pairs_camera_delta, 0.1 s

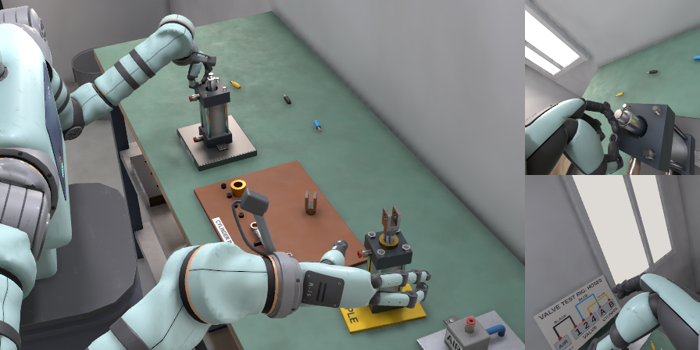R 128 96 798, 57 -16 81, 80 32 -50, 81, tips 13 -10 103, 18 89 104, 3 90 105. L -149 -211 1717, 2 78 62, -18 61 -77, 0, tips 9 -29 90, 22 -46 92, 6 -37 60. Base. Camera 1066, -3 -78 -62

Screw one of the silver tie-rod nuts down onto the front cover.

R: position x=+0 y=-1 z=+0 rotation rx=-0.1 ry=+0.0 rz=+0.0 | L: position x=+0 y=+0 z=+1 rotation rx=-0.1 ry=+0.0 rz=+0.0 grip=+4 thumb thumb_x=-3 thumb_y=+3 thumb_z=+0 index index_x=+3 index_y=-4 index_z=+0 middle middle_x=+0 middle_y=+0 middle_z=+0
